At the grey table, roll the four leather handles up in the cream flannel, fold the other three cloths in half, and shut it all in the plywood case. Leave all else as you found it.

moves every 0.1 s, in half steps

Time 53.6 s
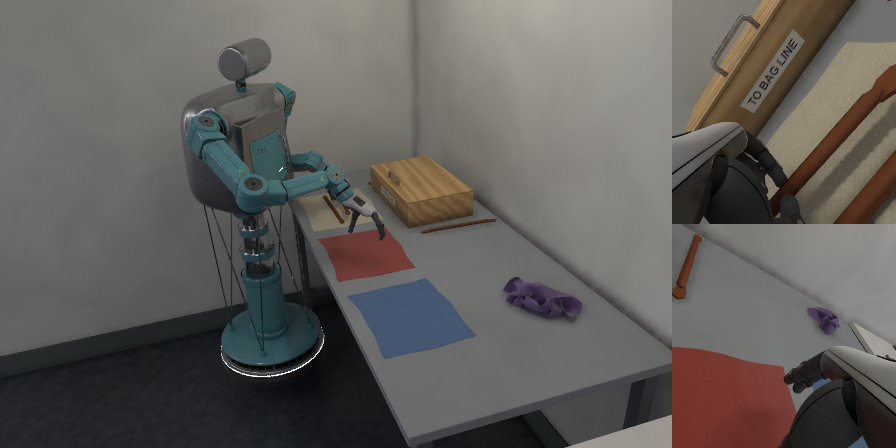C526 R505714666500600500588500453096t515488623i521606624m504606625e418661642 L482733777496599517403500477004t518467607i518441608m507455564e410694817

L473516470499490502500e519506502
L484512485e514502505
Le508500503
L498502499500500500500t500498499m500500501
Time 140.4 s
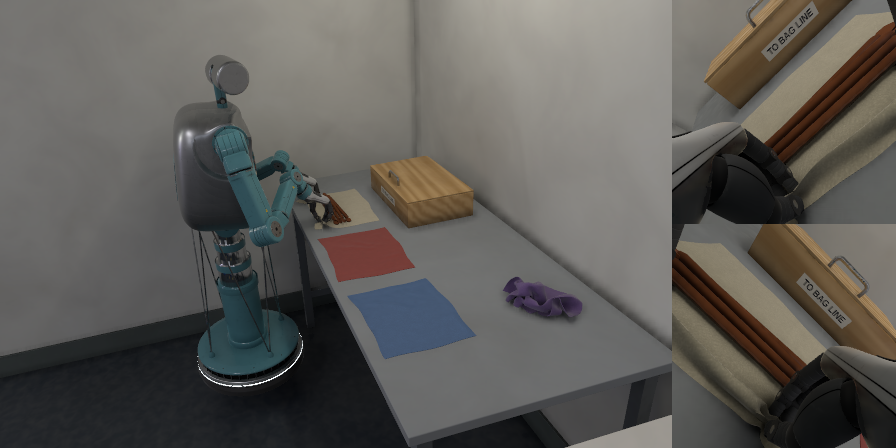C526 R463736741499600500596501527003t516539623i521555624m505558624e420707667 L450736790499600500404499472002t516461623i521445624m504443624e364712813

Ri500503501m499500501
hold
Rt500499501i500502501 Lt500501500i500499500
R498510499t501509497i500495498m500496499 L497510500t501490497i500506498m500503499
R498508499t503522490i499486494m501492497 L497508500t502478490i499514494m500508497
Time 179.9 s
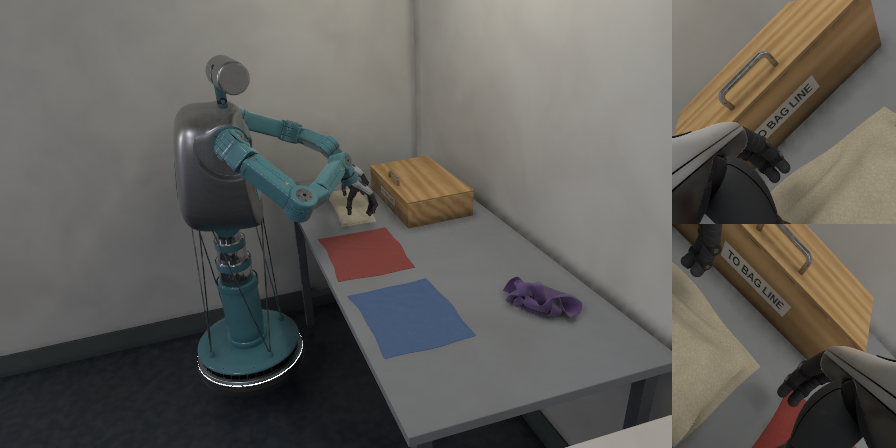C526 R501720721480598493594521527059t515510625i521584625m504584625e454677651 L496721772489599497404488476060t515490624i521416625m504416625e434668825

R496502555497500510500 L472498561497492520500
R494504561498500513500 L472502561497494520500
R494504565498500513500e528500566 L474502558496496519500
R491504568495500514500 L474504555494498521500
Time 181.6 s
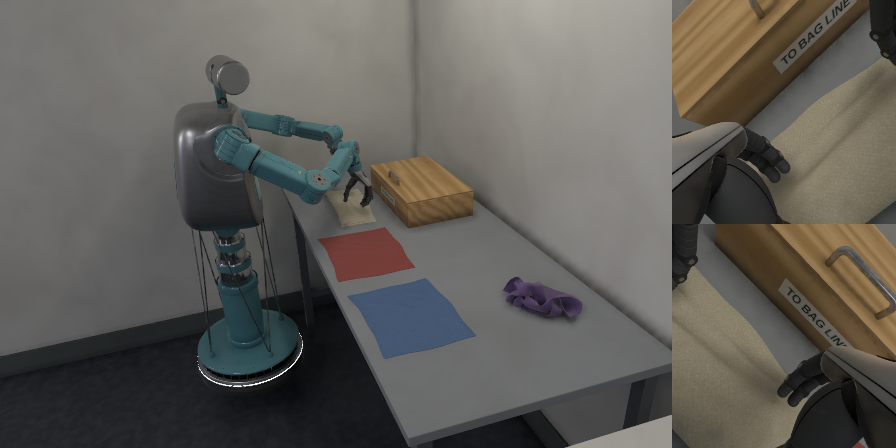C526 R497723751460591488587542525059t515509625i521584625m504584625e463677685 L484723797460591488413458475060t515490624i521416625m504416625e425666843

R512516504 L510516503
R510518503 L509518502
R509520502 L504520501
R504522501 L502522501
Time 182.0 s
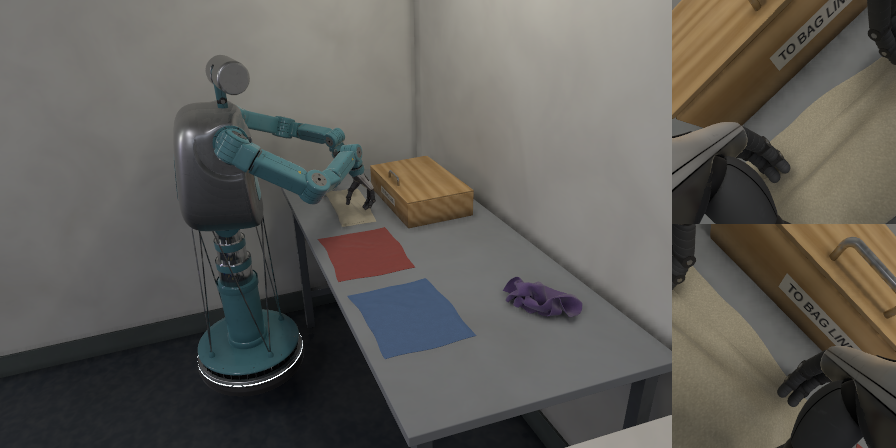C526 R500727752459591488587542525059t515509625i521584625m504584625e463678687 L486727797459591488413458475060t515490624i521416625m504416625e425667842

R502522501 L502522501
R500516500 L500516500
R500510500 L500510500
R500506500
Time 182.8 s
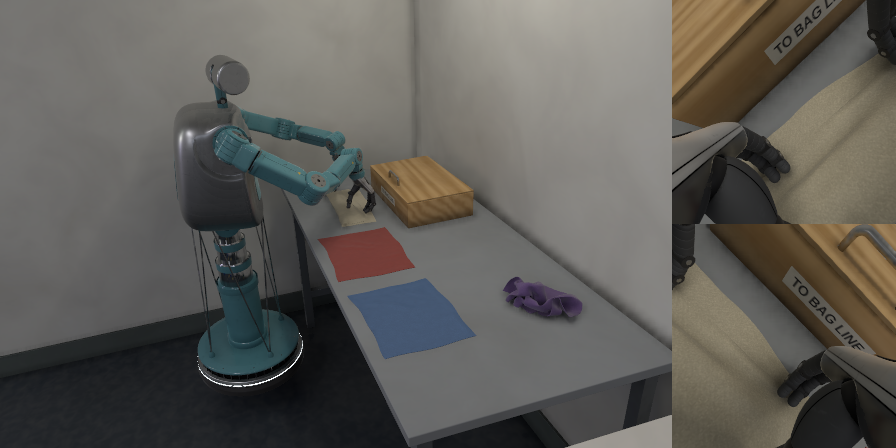C526 R500730752460591488587542525059t515509625i521584625m504584625e462679687 L486730797460591488413458475060t515490624i521416625m504416625e425669841

R492500497 L494500498
R490500497 L491500498
R488500496 L490500497
R488500496 L488500496
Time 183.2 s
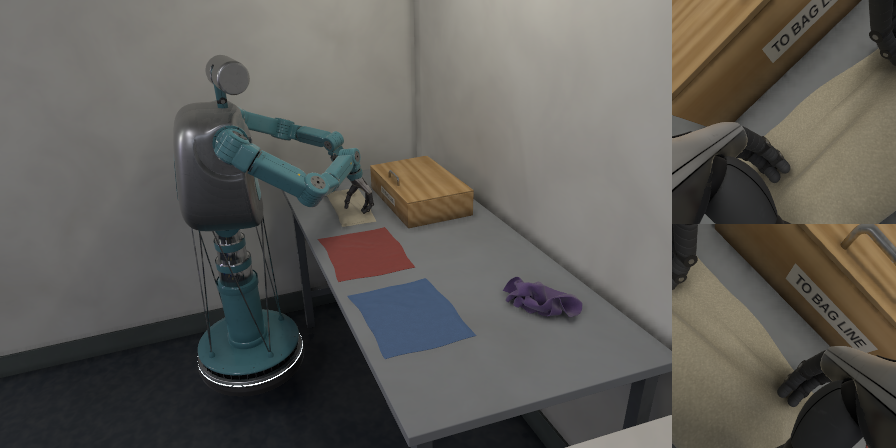C526 R497730751460591488587542525059t515509625i521584625m504584625e462680686 L484730797460591488413458475060t515490624i521416625m504416625e424669842

R488500496 L488500496
R488500496 L490500497
R488500496 L490502497
R485500496 L490500497
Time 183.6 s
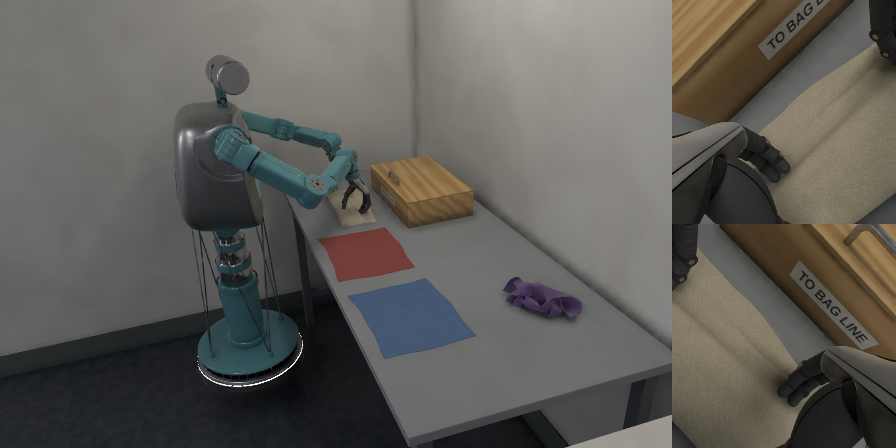C526 R495730750460591488587542525059t515509625i521584625m504584625e461681684 L481730796460591488413458475060t515490624i521416625m504416625e423670842

R485500496 L488500499
R488500496 L490500497
R488500496 L488500496
R488500496 L488500496
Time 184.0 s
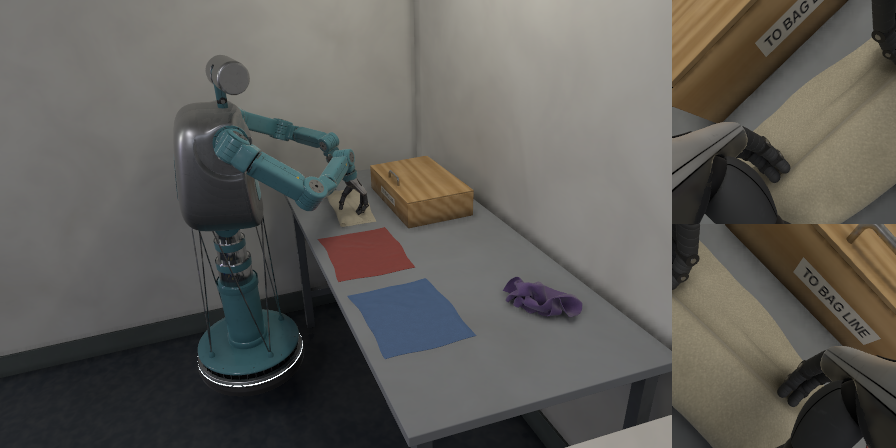C526 R492730750460591488587542525060t515509625i521584625m504584625e460682683 L479730795460591488413458475060t515490624i521416625m504416625e422670844

R488500496 L488500496
R487500498 L490500497
R487500498 L490500497
R488500496 L490500497
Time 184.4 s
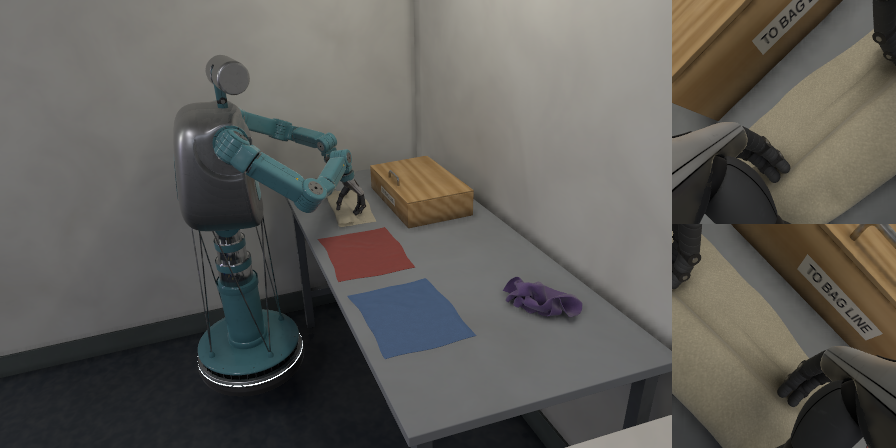C526 R489730749460591488587542525060t515509625i521584625m504585625e459683681 L477730795460591488413458475060t515490624i521416625m504416625e421671844

R486500495 L488502496
R486500495 L488502496
R487500498 L490500497
R487500498 L490500497
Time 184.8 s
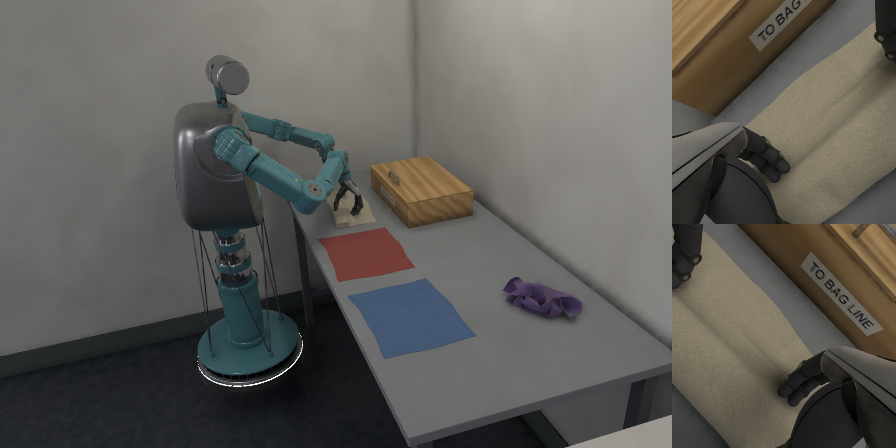C526 R486730748460591488587542525060t515509625i521584625m504585625e459684680 L474730794460591488413458475060t515490624i521416625m504416625e420671845

R485500496e502498491 L488500496m500500501
R486500495 L488500496
R488500496 L490500497
R491502498 L491500498
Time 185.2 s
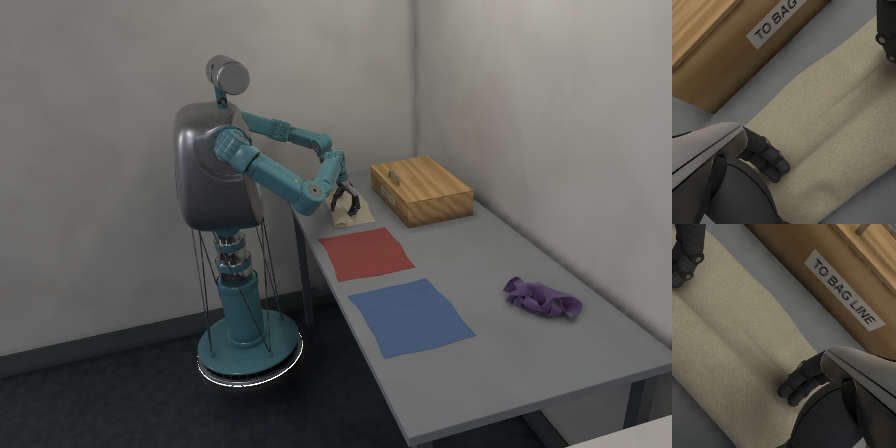C526 R484730747460591488587542525060t515509625i521584625m504585625e458684678 L472730793460591488413458475060t515491624i521416625m504415626e419672846

R494500498
L497500500
Lm500500499
hold
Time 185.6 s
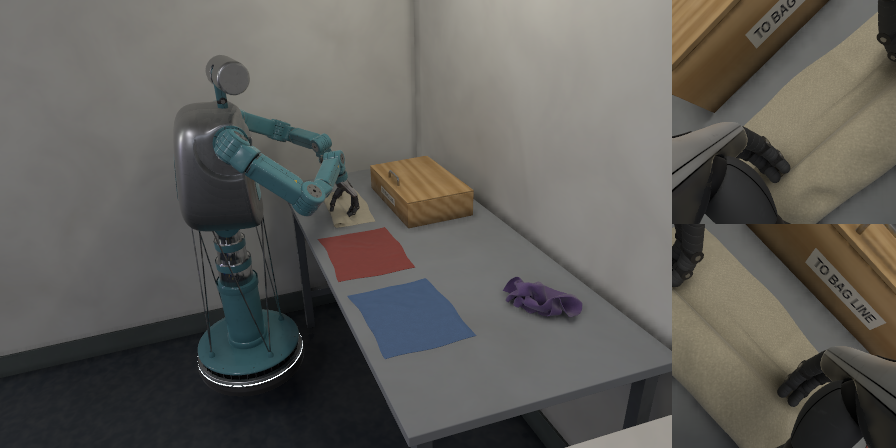C526 R483730747460591488587542525060t515509625i521584625m504585625e458684677 L472730793460591488413458475060t515491624i521416625m504416625e419672846

hold
hold
hold
hold
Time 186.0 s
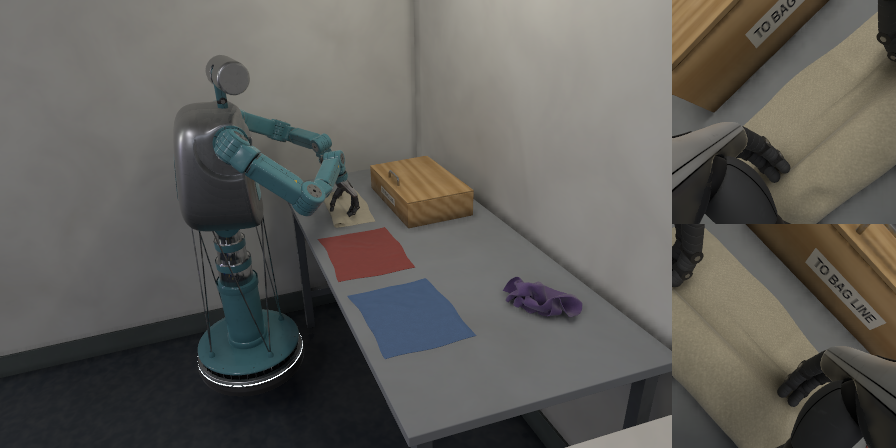C526 R483730747460591488587542525060t515509625i521584625m504585625e458684677 L472730793460591488413458475060t515491624i521416625m504416625e419672846

R503496502502500494500 L503496500502500494500e502492504
R506490502504500488500 L507490500504500488500
R509486502504500481500 L512486504504500481500
R510484503505500476500 L512484504507500478500
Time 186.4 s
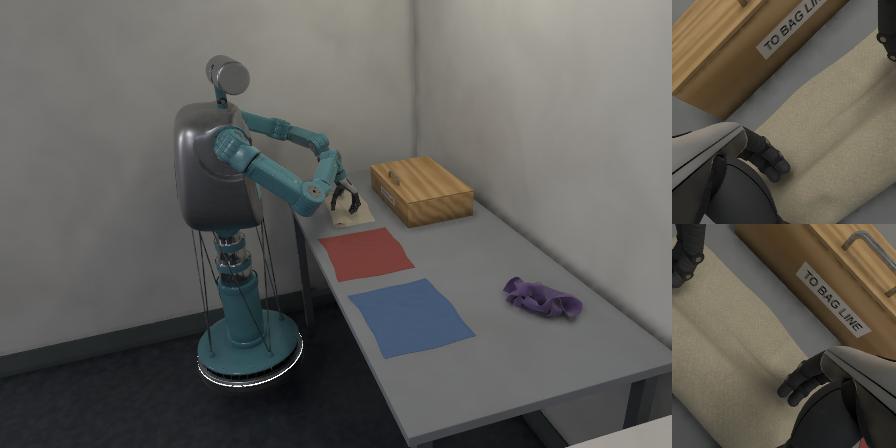C526 R485728748469595490591532526060t515509625i521584625m504585625e458684676 L474728794469595491409468474060t515491624i521416625m504416625e419671848

R512486504506500475500 L512488504508500476500
R510492503508500476500 L512492504506500475500
R508496503508500476500 L510496503506500475500
R508500503508500476500 L510498503506500475500
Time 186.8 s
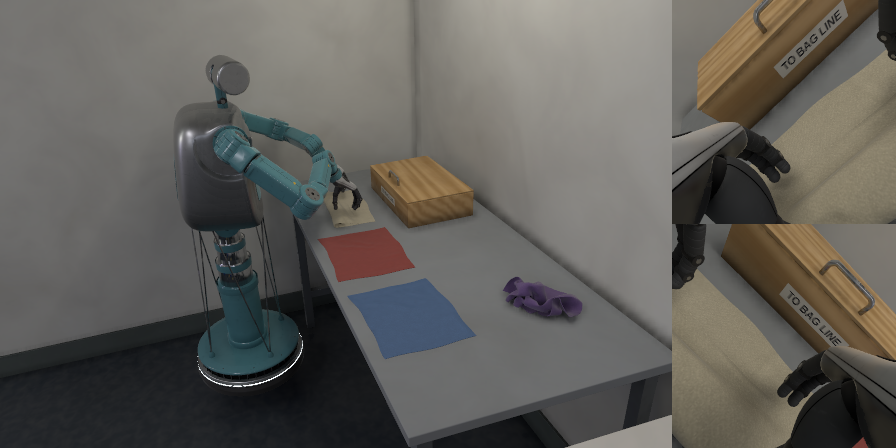C526 R488726749487599496595514527060t515509625i521584625m504585625e456685673 L477726795487599496405486473060t515491624i521416625m504416625e416671849

R509500502506500475500 L510500503508500476500
R510500503506500475500 L509502502508500476500
R508504503506500475500 L509504502506500475500
R506508502507500478500 L508506503505500476500
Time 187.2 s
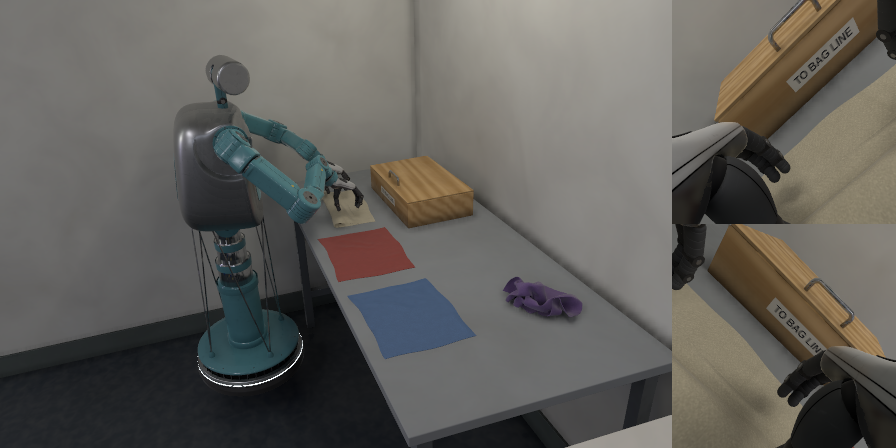C526 R490727749505600501596495527060t515509625i521584625m504585625e454687670 L480727796505600501404505472060t515491624i521416625m504416625e414674850

R504510501505500486500 L503510502504500485500
R503510500503500492500 L501510498502500494500
L500508500
hold
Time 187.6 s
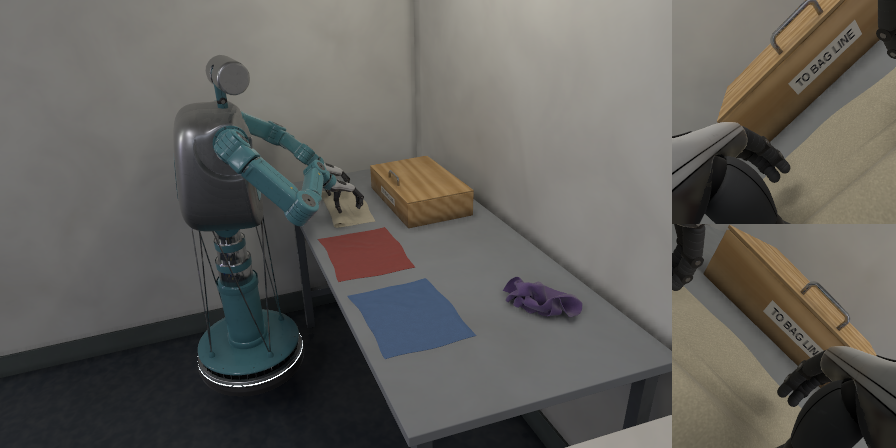C526 R491728749511599503596489527060t515509625i521584625m504585625e452689668 L480729796510599503404510472060t515491624i521416625m504416625e413676850

hold
L500500500
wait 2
R500502500 L500502500
hold
R500504500 L500502500
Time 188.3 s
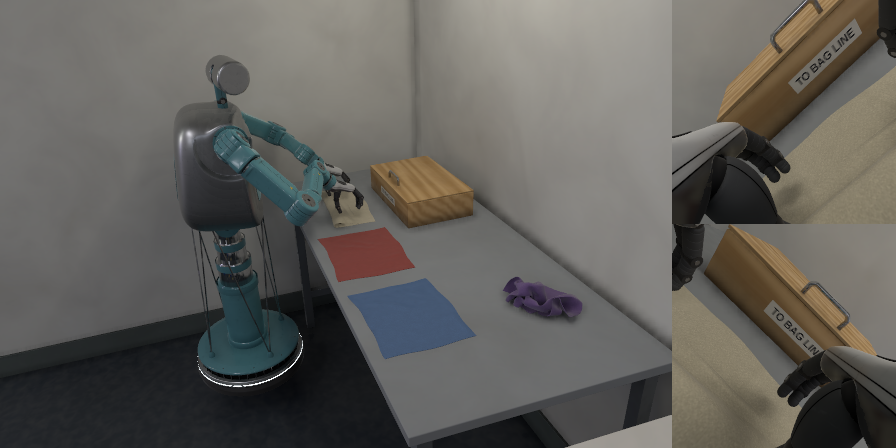C526 R491728749510599503596489527060t515509625i521584625m504585625e452689668 L480729796510599503404510472060t515491624i521416625m504416625e412676850

L500502500
R500504500
L500502500
R500502500 L500504500
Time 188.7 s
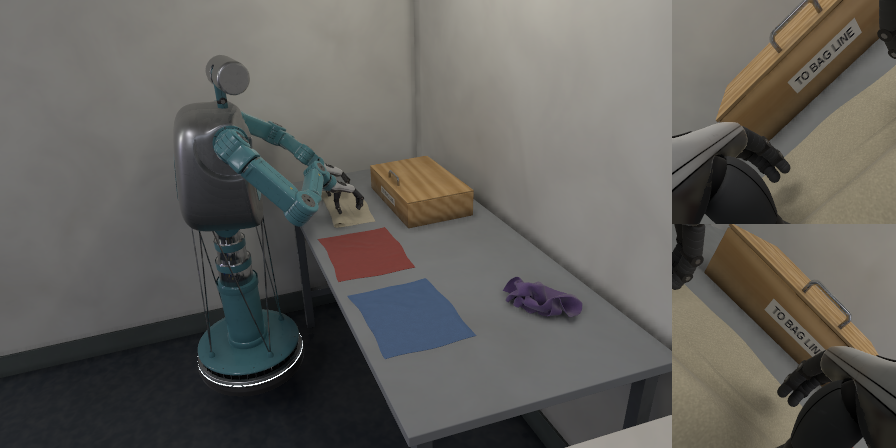C526 R491729749510599503596489527060t515509625i521584625m504585625e452689668 L480729796510600503404510472060t515491624i521416625m504416625e412676850

R500502500
hold
hold
hold
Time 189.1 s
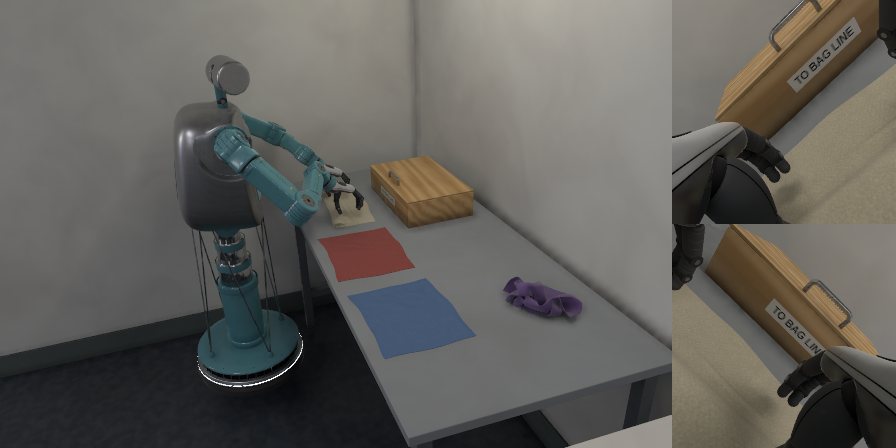C526 R491729749510599503596489527060t515509625i521584625m504585625e452689668 L480730796510600503404510472060t515491624i521416625m504416625e412676850

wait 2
R500502500
R500504500 L500504500
R500506500 L502506501
hold
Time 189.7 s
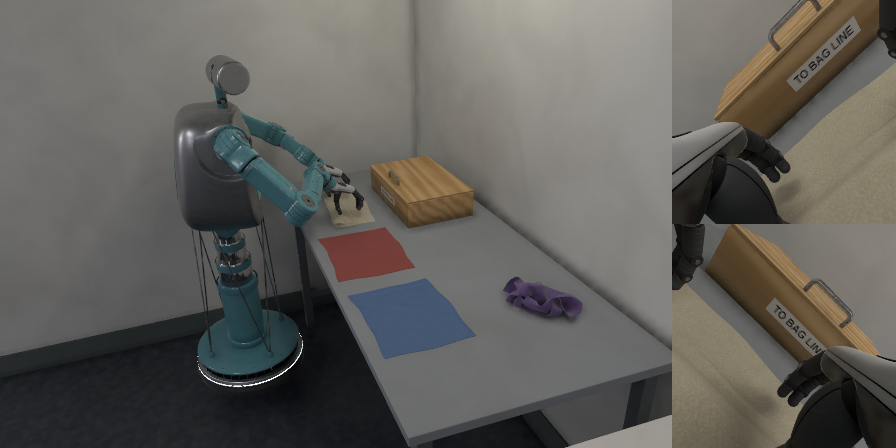C526 R491730749510599503596489527060t515509625i521584625m504585625e451689668 L480730796510600503404510472060t515491624i521416625m504416625e412676850

R502504501 L501502498
hold
R500502500
R500502500
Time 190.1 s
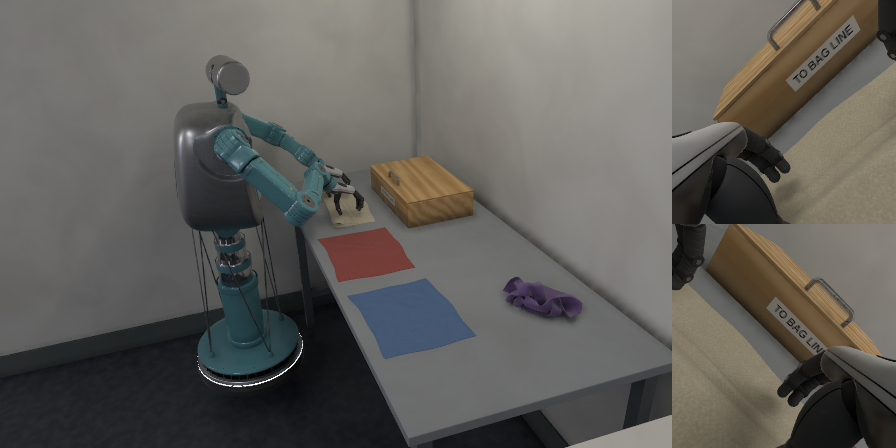C526 R491731749510599503596489527060t515509625i521584625m504585625e451689668 L480731796510600503404510472060t515491624i521416625m504416625e412677849

R498504499 L497502500
R494504498 L496504499
R491504498 L491504498
R491504498 L491502498
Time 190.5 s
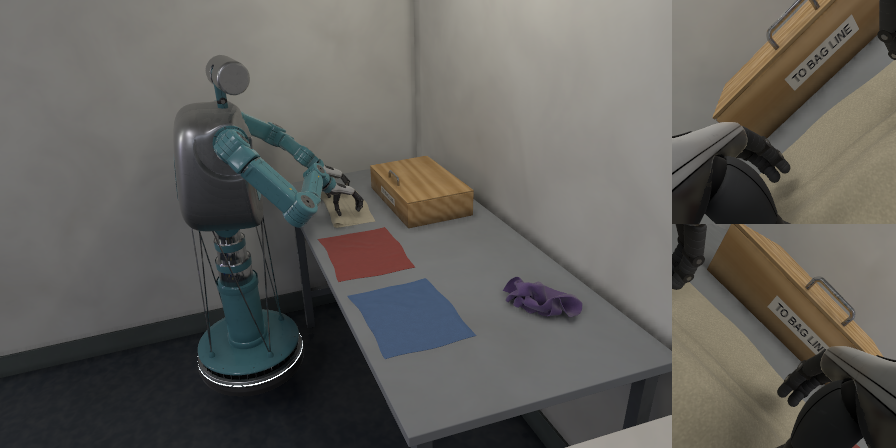C526 R490731749511599503596489527060t515509625i521584625m504585625e451690668 L479731796510599503404510472060t515491624i521416625m504416625e412677850

R492502497 L491502498
R491502496 L491504498
R490504497 L490504497
R491504498 L490502497
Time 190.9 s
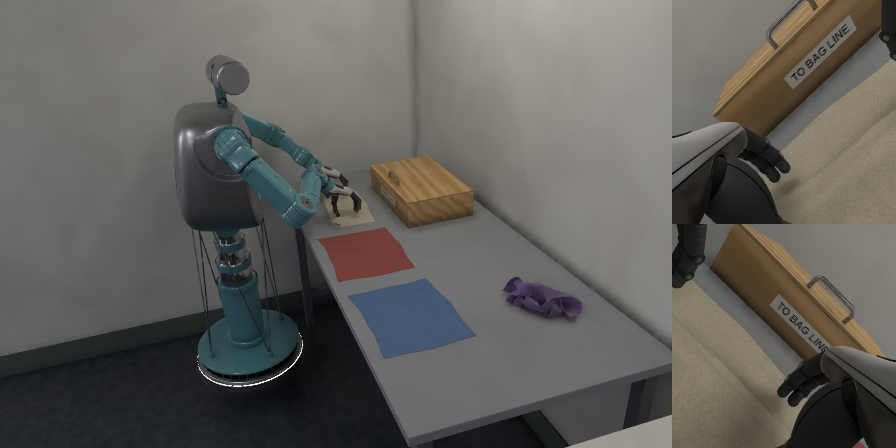C526 R488732749510599503596489527060t515509625i521584625m504585625e450690667 L478731795510599503404510472059t515490624i521416625m504416625e411677850

R492504497 L490504497
R492504497 L492502497501500498500t499502500
R491502498 L492502497
R490502497 L491500498
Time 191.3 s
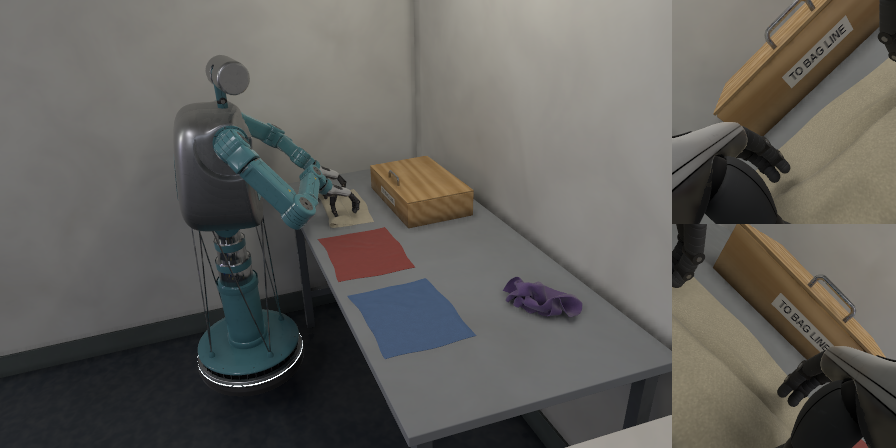C526 R487732748510599503596489527059t515510625i521584625m504585625e449691667 L476732794510599503404511472060t515491624i521416625m504416625e410678850

R490504497 L490502497t500501500
R491504496 L490502497
R492504497t500498499 L492502497
R492504497 L494502498
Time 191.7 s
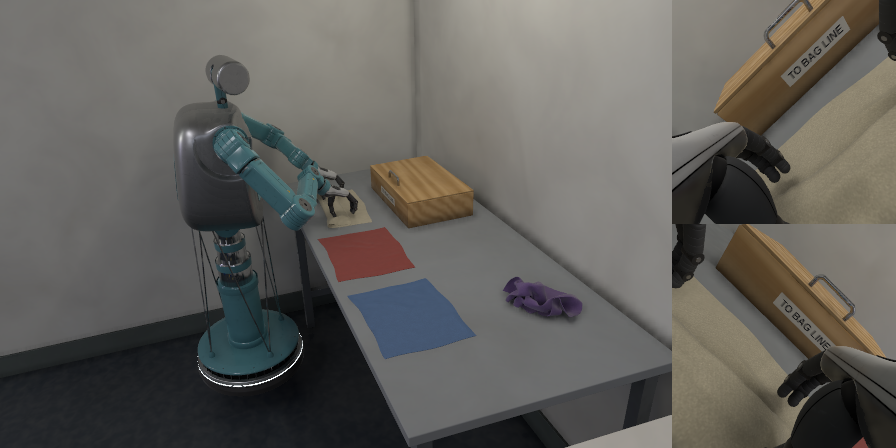C526 R485732748510599503596489527058t515511624i521584625m504585625e448691666 L474732794510599503405511472060t515491624i521416625m504416625e410679850

R494502498t500496499 L494502498
Rt500496500
hold
R500502500
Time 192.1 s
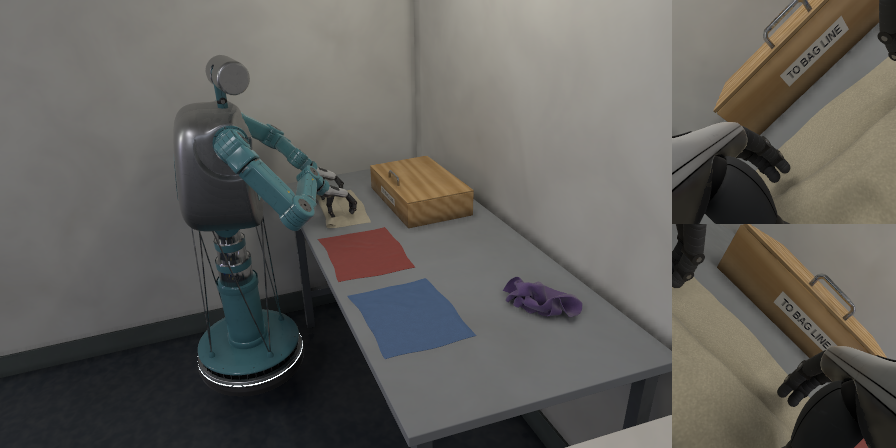C526 R484733747510599503596490527060t515509624i521584625m504585625e448691666 L473732794510599503404511472060t515491624i521416625m504416625e409679850

Rt500498501
hold
hold
hold
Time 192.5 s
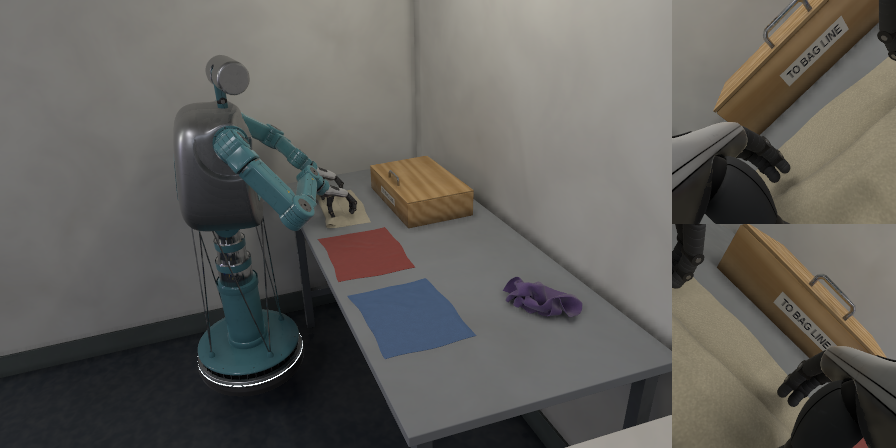C526 R484732747510599503596490527060t515509624i521584625m504585625e448691666 L473732794510599503404511472060t515491624i521416625m504416625e409679850

hold
R500496500499500502500t500496500i500503500m500502500 L500496500498500503500t501504500i500498500m500498500
R499488502498500506500t500494500i500504500m500504500 L500488500498500506500t501506500i500496500m500496500
R499478502498500509500t500494500i500504500 L500480500498500509500
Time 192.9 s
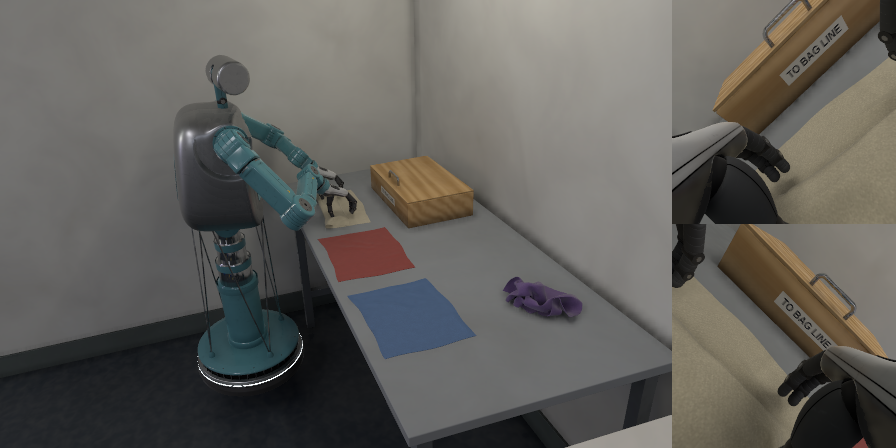C526 R484731747508600502596492527065t515506625i521586625m504586625e449691666 L473731794508600502404508472065t515494624i521414625m504414625e410678850

R500474500496500512500t500498500 L498476499496502512500t500502500
R500478500495500516500t500501500 L498478499494502518500
R500484500493500522500 L499484502493500522500t499499500
R500490500494500525500t500502500 L500492500494500525500
